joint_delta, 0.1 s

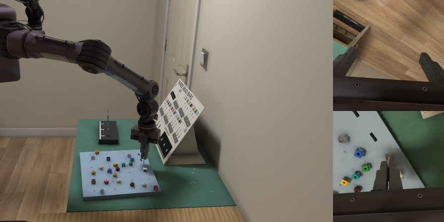R joints 90 57 -124 74 -57 9 -108, 496 -438 66, 0 0 -100, 61 -79 0, 2. L joints 3 121 0 127 -72 26 131, 350 373 320, 0 0 -100, 0 100 0, 110. Torso joints 809. Base. Camera -267 -1477 764, 59 72 -36, 79 -61 8

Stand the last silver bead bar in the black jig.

R516509502512484498498498 L501500499501500500500500 B500500500
